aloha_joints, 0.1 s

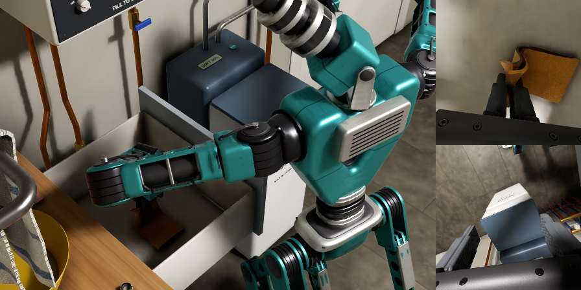R joints 103 52 -84 117 -75 101 -113, 380 -195 1018, 0 0 -100, 0 100 0, 94. L joints 72 69 -112 108 62 -53 154, 369 352 695, 11 3 -99, -97 -23 -12, 12. Torso joints 150. Camera -669 788 2041, 59 -38 -71, -54 -84 0
[1.263, 1.211, -1.961, 1.876, 1.083, -0.922, 2.681, 0.13, 1.802, 0.902, -1.468, 2.034, -1.312, 1.758, -1.978, 1.00, 0.150]

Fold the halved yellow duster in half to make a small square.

[1.210, 1.255, -1.970, 1.976, 0.933, -0.906, 2.814, 0.11, 1.801, 0.902, -1.468, 2.033, -1.312, 1.758, -1.978, 1.00, 0.150]
